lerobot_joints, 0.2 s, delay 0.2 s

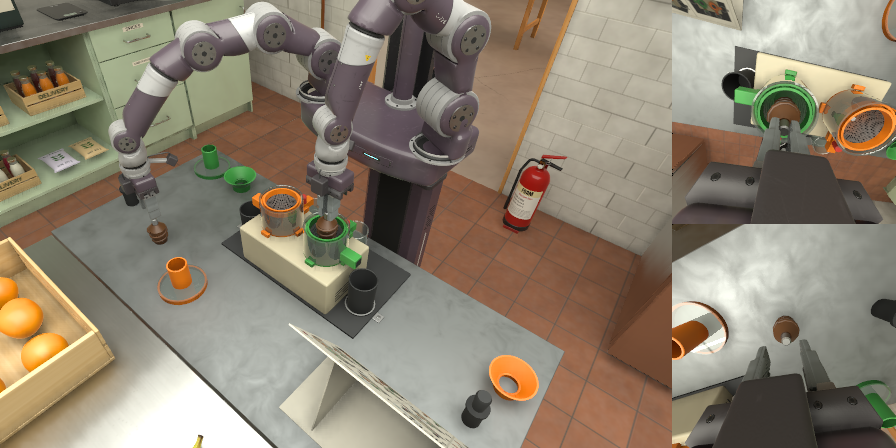R joints 21 60 25 54 0 41 -13, 530 -366 125, -1 0 -100, -12 -99 0, 44. L joints -24 6 36 119 -1 18 30, 308 78 254, 1 0 -100, 8 -100 0, 15. Torso joints 829. Base. Camera 859 563 903, -56 -47 -68, -67 74 4
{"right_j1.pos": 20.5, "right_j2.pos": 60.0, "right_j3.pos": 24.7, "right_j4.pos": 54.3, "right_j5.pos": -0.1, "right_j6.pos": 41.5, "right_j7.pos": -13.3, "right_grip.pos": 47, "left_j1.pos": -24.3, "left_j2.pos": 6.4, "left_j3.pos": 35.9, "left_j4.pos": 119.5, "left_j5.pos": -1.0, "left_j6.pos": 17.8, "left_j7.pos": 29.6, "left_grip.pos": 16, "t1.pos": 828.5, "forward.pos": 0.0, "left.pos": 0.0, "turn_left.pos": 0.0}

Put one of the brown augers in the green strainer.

{"right_j1.pos": 20.5, "right_j2.pos": 60.0, "right_j3.pos": 24.7, "right_j4.pos": 54.3, "right_j5.pos": -0.1, "right_j6.pos": 41.5, "right_j7.pos": -13.3, "right_grip.pos": 47, "left_j1.pos": -24.2, "left_j2.pos": 7.9, "left_j3.pos": 37.0, "left_j4.pos": 118.8, "left_j5.pos": -1.1, "left_j6.pos": 15.7, "left_j7.pos": 29.7, "left_grip.pos": 0, "t1.pos": 828.6, "forward.pos": 0.0, "left.pos": 0.2, "turn_left.pos": 0.0}
